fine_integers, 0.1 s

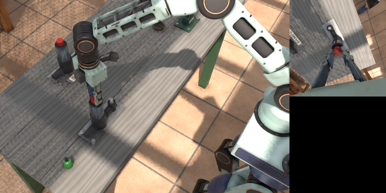R 581 255 993, 1 0 -100, -97 23 -1, 26. Base. Camera 124 688 1882, 29 -49 -82, -83 -55 4
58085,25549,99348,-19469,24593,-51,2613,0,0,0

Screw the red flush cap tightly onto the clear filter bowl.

58015,25534,99349,-12552,28751,-60,2140,0,0,1
